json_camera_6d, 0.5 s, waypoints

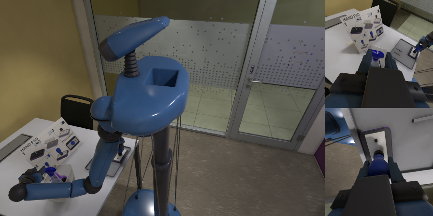R -359 344 1610, 0 83 56, -95 -18 25, 46. L -696 348 1093, -20 -16 97, 98 -12 18, 36. Base. Camera 1281, 0 -83 -56
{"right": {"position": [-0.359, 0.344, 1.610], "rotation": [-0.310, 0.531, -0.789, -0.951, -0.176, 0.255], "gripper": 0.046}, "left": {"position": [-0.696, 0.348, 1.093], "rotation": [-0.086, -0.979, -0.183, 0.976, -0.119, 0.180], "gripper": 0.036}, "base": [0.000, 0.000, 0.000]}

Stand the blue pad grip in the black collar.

{"right": {"position": [-0.359, 0.351, 1.615], "rotation": [-0.310, 0.531, -0.789, -0.951, -0.177, 0.254], "gripper": 0.036}, "left": {"position": [-0.696, 0.348, 1.093], "rotation": [-0.086, -0.979, -0.183, 0.976, -0.119, 0.180], "gripper": 0.036}, "base": [0.000, 0.000, 0.000]}
